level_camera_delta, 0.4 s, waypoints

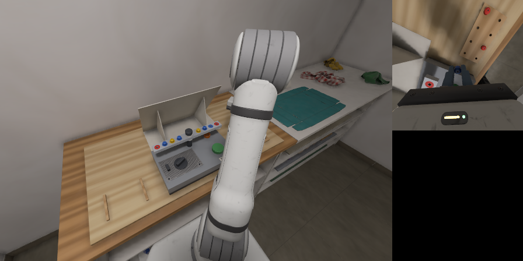R 199 506 593, 1 100 1, 86 0 -51, 17. Base. Camera 660, 0 69 73, 100 0 0

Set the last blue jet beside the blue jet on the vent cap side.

R396454489500500501492
